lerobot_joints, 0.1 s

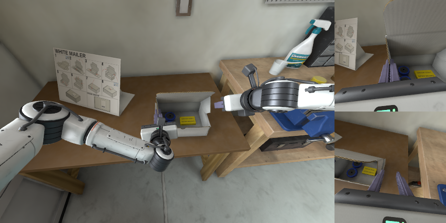R joints 108 58 -123 125 46 -56 77, 529 -238 179, 64 4 -76, 11 -99 4, 44. L joints 71 12 -116 103 -4 -97 120, 543 39 115, 95 9 -32, 11 -99 5, 2. Torso joints 388. Base. Head 0 49. Camera 148 0 574, 66 0 -75, -1 -100 0
{"right_j1.pos": 108.3, "right_j2.pos": 58.0, "right_j3.pos": -122.9, "right_j4.pos": 124.8, "right_j5.pos": 45.7, "right_j6.pos": -56.2, "right_j7.pos": 77.0, "right_grip.pos": 34, "left_j1.pos": 70.6, "left_j2.pos": 11.8, "left_j3.pos": -116.1, "left_j4.pos": 103.2, "left_j5.pos": -3.9, "left_j6.pos": -97.4, "left_j7.pos": 120.4, "left_grip.pos": 2, "t1.pos": 387.9, "forward.pos": 0.0, "left.pos": 0.0, "turn_left.pos": 0.0, "pan.pos": -0.4, "tilt.pos": 48.9}

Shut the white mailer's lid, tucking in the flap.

{"right_j1.pos": 114.0, "right_j2.pos": 57.3, "right_j3.pos": -122.3, "right_j4.pos": 118.4, "right_j5.pos": 62.5, "right_j6.pos": -52.9, "right_j7.pos": 52.2, "right_grip.pos": 34, "left_j1.pos": 70.5, "left_j2.pos": 11.8, "left_j3.pos": -116.2, "left_j4.pos": 103.1, "left_j5.pos": -4.3, "left_j6.pos": -97.5, "left_j7.pos": 120.8, "left_grip.pos": 3, "t1.pos": 388.2, "forward.pos": 0.0, "left.pos": 0.0, "turn_left.pos": 0.0, "pan.pos": -0.5, "tilt.pos": 48.9}
